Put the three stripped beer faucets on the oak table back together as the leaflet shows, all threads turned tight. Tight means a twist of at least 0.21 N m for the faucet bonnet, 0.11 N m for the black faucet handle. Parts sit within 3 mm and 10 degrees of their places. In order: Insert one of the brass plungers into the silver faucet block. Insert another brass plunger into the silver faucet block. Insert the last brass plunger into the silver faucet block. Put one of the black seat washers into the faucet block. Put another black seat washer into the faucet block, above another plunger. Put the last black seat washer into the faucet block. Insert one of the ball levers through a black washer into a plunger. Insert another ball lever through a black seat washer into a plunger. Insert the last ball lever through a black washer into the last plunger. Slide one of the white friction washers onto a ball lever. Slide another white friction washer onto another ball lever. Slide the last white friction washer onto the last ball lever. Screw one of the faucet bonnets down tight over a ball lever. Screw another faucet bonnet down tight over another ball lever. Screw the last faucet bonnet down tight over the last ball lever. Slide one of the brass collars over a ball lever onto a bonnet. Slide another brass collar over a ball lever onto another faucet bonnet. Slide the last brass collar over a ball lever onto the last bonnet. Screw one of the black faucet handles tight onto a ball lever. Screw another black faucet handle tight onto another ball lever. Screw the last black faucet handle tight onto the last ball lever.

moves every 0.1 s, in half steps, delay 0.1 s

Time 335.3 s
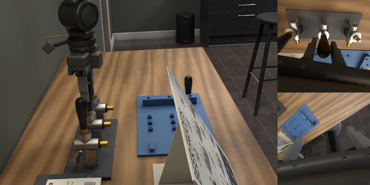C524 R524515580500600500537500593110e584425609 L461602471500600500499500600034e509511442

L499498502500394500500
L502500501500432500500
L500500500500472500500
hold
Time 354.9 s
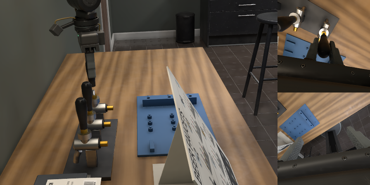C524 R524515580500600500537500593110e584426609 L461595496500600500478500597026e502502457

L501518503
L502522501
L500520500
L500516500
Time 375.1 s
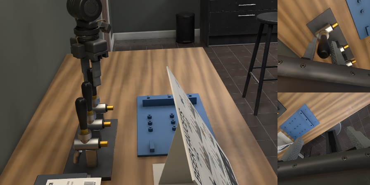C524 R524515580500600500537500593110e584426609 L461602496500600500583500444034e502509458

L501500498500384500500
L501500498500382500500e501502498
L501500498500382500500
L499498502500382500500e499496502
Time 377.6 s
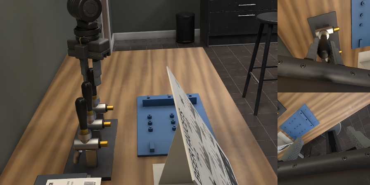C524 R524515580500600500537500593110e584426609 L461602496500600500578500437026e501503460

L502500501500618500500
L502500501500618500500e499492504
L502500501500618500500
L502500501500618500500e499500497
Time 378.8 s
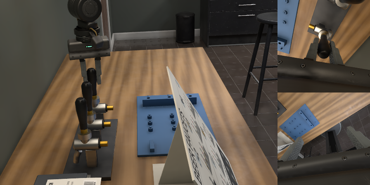C524 R524515580500600500537500593110e584426609 L461602496500600500400500491026e500500462

L500500500500618500500
L500500500500618500500
L500500500500594500500
L500500500500550500500
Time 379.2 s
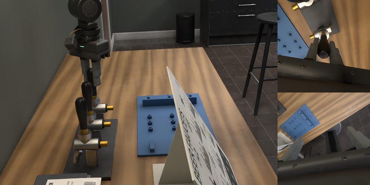C524 R524515580500600500537500593110e584426609 L461602496500600500433500574026e500497463

hold
hold
hold
L500500500500500500510
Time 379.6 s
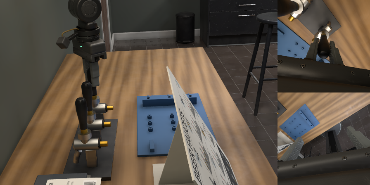C524 R524515580500600500537500593110e584426609 L461602496500600500443500582026e500497464

L500500500500500500508
hold
hold
L500498500500474500500
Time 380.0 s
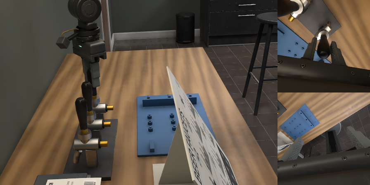C524 R524515580500600500537500593110e584426609 L461602496500600500443500582034e500497464

L502498501500430500500
L502500501500398500500
L501500498500384500500
L498500499500382500500
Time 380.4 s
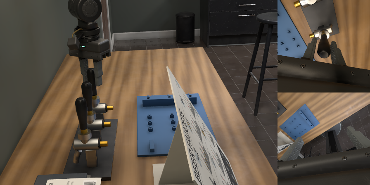C524 R524515580500600500537500593110e584426609 L461602496500600500410500544034e500499462

L500500500500382500500
L502500501500384500500
L502500501500382500500
L500500500500382500500
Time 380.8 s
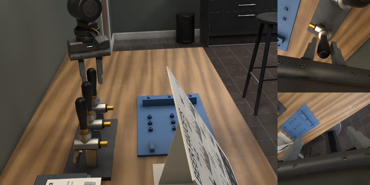C524 R524515580500600500537500593110e584426609 L461602496500600500407500464034e501504460

L500500500500382500500
L500500500500384500500e501514496
L500500500498382499500
L500500500498380499500
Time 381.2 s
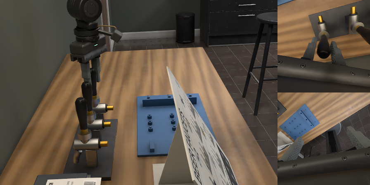C524 R524515579500600500537500593110e584426609 L461602496500600500473500404034e502508458

L501500503500382500500e500506500
L502500501500382500500
L500498500500382500500e500498500
L501500498500382500500e501498498
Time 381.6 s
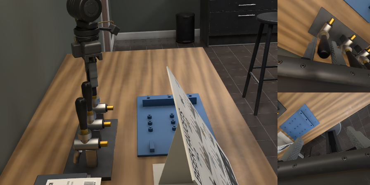C524 R524515580500600500537500593110e584426609 L461602496500600500544500410034e502510458

L499498502500384500500
L502500501500382500500e501498498
L502500501500380500500
L500498500500382500500e497498501
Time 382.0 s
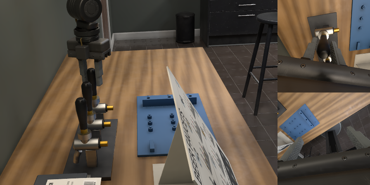C524 R524515580500600500537500593110e584426609 L461602496500600500596500472034e502510458

L501500498500384500500
L499498502500384500500e499492502
L502500501501382498500
L499500502500406500500
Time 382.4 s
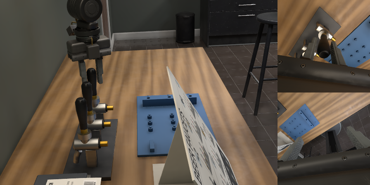C524 R524515579500600500537500593110e584426609 L461602496500600500586500551034e502510458

L501502498500448500500
hold
hold
L502500501500502500466
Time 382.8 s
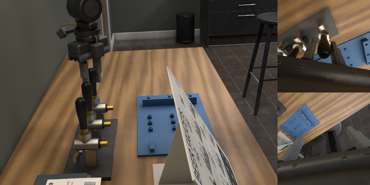C524 R524515580500600500537500593110e584426609 L461602496500600501565500576034e502511457

hold
hold
hold
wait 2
L500498500498524499500
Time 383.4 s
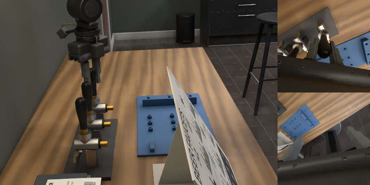C524 R524515580500600500537500593110e584426609 L461602496500600501565500576026e502511457

L500500500498568499500
L500500500500604500500e496478507
L500500500500616500500
L500500500500618500500
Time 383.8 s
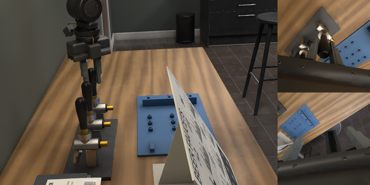C524 R524515580500600500537500593110e584425609 L461602496500600501594500535026e501508459

L500500500500618500500
L502500501500618500500
L502500501500618500500
L502500501500618500500e495472511
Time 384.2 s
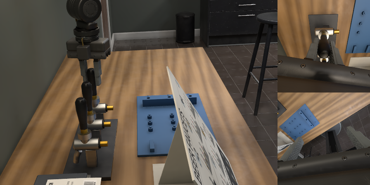C524 R524515580500600500537500593110e584426609 L461602496500600500593500464026e501505459

L502500501500618500500
L502500501500618500500
L502500501500618500500e497490501
L502500501500618500500
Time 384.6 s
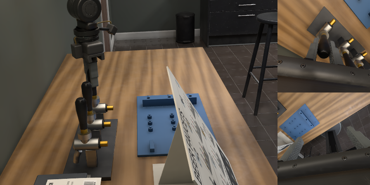C524 R524515580500600500537500593110e584426609 L461602496500600500537500407026e500501462

L502500501500620500500e499500497
L502500501500620500500e499502496
L502500501500616500500e500504494
L502500501500618500500e500506494
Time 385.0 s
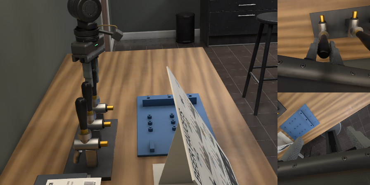C524 R524515580500600500537500593110e584425609 L461602496500600499456500410026e500500462

L502500501500618500500
L502500501500618500500e499500496
L502500501500618500500
L500500500500618500500e499500496
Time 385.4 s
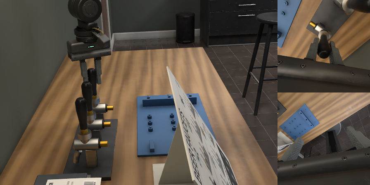C524 R524515580500600500537500593110e584426609 L461602496500600499404499471026e500500462

L500500500500618500500
L500500500500620500500
L500500500500618500500
L500500500500596500500
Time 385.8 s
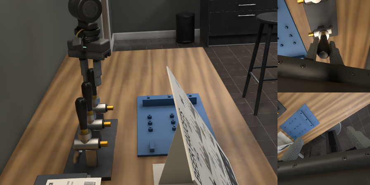C524 R524515580500600500537500593110e584425609 L461602496500600500413500550027e500499462

L500500500500552500500
hold
hold
hold
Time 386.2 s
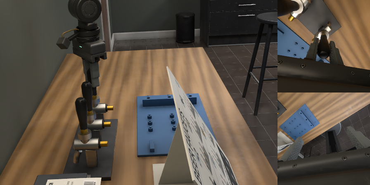C524 R524515580500600500537500593110e584426609 L461602496500600500442500582026e500497464

L500500500500502500510
hold
hold
hold
